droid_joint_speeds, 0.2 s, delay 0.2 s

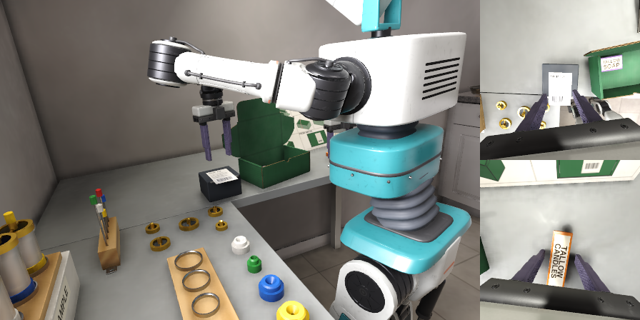R joints 96 66 -115 109 -94 70 -118, 412 -338 19, 0 1 -100, -32 -95 -1, 77. L joints 110 43 -110 97 -76 82 -134, 484 222 152, 0 0 -100, -7 -100 0, 64. Torso joints 397. Base. Camera -322 711 441, 77 -55 -32, -60 -79 -9

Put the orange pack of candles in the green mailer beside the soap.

[0.00, -0.01, 0.00, 0.00, 0.00, 0.00, 0.01, 0.67, 0.00, 0.00, 0.00, 0.00, 0.00, 0.00, 0.00, 0.50, 0.000, 0.000, 0.000, 0.00]
